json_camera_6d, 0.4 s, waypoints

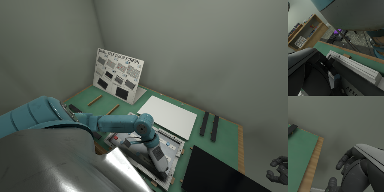R 475 278 396, -11 56 82, 79 -45 41, 13, tips 18 28 106, 17 67 107, 6 44 75. L 58 315 458, 3 76 65, -60 -51 62, 4, tips 18 -33 106, 18 -59 108, 7 -45 63. Base. Head 45 43. Camera 554, 0 -73 -69
{"right": {"position": [0.475, 0.278, 0.396], "rotation": [-0.603, -0.697, 0.388, 0.790, -0.454, 0.412], "gripper": 0.013, "thumb": [0.018, 0.028, 0.106], "index": [0.017, 0.067, 0.107], "middle": [0.006, 0.044, 0.075]}, "left": {"position": [0.058, 0.315, 0.458], "rotation": [-0.798, 0.414, -0.438, -0.602, -0.506, 0.618], "gripper": 0.004, "thumb": [0.018, -0.033, 0.106], "index": [0.018, -0.059, 0.108], "middle": [0.007, -0.045, 0.063]}, "base": [0.000, 0.000, 0.000], "head": [0.783, 0.755]}

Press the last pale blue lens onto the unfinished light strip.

{"right": {"position": [0.475, 0.278, 0.396], "rotation": [-0.606, -0.696, 0.386, 0.788, -0.458, 0.411], "gripper": 0.013, "thumb": [0.018, 0.027, 0.107], "index": [0.017, 0.067, 0.107], "middle": [0.005, 0.044, 0.074]}, "left": {"position": [0.059, 0.312, 0.456], "rotation": [-0.795, 0.417, -0.440, -0.606, -0.511, 0.610], "gripper": 0.006, "thumb": [0.018, -0.031, 0.106], "index": [0.018, -0.060, 0.108], "middle": [0.007, -0.044, 0.063]}, "base": [0.000, 0.000, 0.000], "head": [0.782, 0.756]}
